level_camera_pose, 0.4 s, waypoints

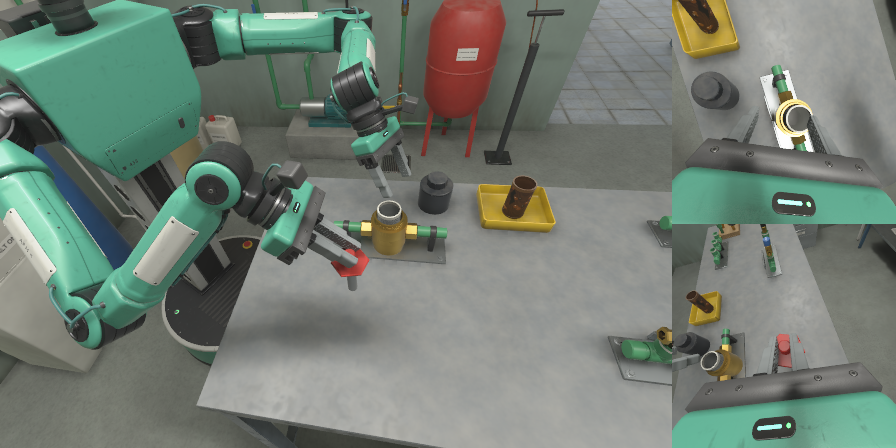R -16 407 301, 75 64 -17, -22 0 -98, 17. L 84 494 547, 37 87 -33, -58 -6 -81, 72. Base. Camera 673, -7 75 66, 100 9 0
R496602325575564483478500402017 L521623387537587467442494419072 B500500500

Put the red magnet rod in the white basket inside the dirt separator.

R510602360577564499499499400009 L545630406508599493456497410072
